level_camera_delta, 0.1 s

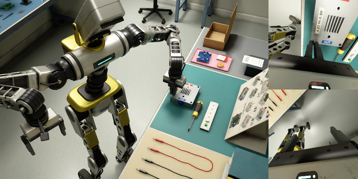R -318 806 553, 0 100 0, -76 0 -65, 110. L 187 1081 1047, 1 100 0, 86 -1 -52, 8. Base. Camera 2005, -2 71 70, 100 2 0

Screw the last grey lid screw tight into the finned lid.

R500500500 L500502500501497500493 B500500500
